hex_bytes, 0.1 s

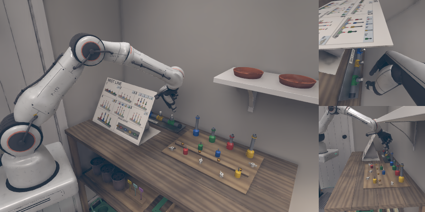R 81 501 1082, 33 92 23, -45 -7 89, 10, tips 21 44 177, 22 90 179, 9 60 101, -14 57 92, -31 57 81. Base. Camera 639, 1 41 91, 100 -2 0

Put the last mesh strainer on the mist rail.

7E37F778D84081D889EE4800800800800800800800800800800800800800800800800800800
